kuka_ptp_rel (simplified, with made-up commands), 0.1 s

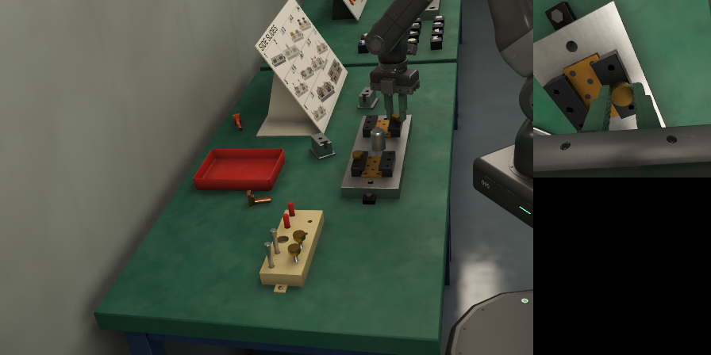R joints 53 30 108 0 41 -86, 235 -337 72, 0 0 -100, -54 84 0, 23. Torso joints 472. Base. Camera 1015 976 830, -26 -82 -51, -91 38 -15

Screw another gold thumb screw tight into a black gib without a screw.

PTP_REL {A1 0.03, A2 0.02, A3 -0.05, A4 0.09, A5 0.19, A6 2.25}
GRIP(0.5)
